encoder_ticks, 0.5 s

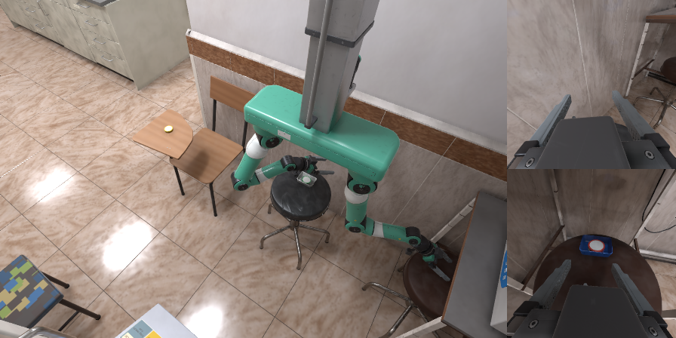R joints 72 3 93 -14 -42 17, 112 -672 573, 10 -82 -57, -99 -12 0, 79. L joints -41 -32 142 -1 -44 1, 247 -8 696, 70 -58 -41, -64 -77 0, 80. Torso joints 25. Base. Camera -732 -248 1880, 50 36 -79, 57 -82 -2
2868,2084,3102,1888,1573,2241,79,1585,1685,3663,2034,1547,2060,80,25,0,0,2048

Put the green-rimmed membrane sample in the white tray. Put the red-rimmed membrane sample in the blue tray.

2826,1872,3400,1910,1484,2212,80,1584,1686,3662,2034,1546,2061,80,25,0,0,2048
